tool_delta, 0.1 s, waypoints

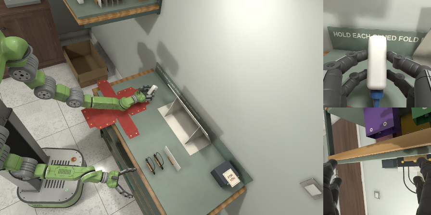R 18 1264 341, 93 37 -3, 7 -8 99, 126, tips 18 -74 147, 18 74 147, -18 74 147, -18 -74 147. L 110 1211 996, 75 13 65, 65 0 -76, 25, tips 18 20 146, 18 -21 146, -18 -20 145, -18 21 146. Base. Camera 2108, 12 81 57, 99 -15 0

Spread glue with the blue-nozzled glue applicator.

R500500499t500500500i500500500m500500500r500500500 L496459506500500500486t500487495i500519493m500518493r500482493 B500500500
